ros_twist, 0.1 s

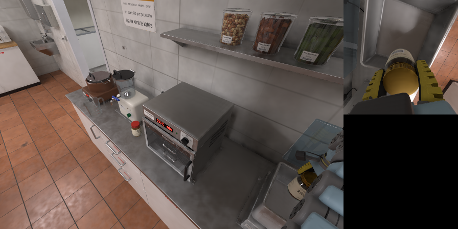R 739 309 335, 0 0 -100, -25 -97 0, 65. Base. Camera 225 84 898, 5 75 -66, 100 -6 0

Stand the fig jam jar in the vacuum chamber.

twist: {linear: {x: 0.002, y: 0.012, z: -0.167}, angular: {x: 0.00, y: 0.01, z: -0.39}}
gripper: {position: 0.056}
cmd_vel: {linear: {x: 0.000, y: 0.000}, angular: {z: 0.00}}
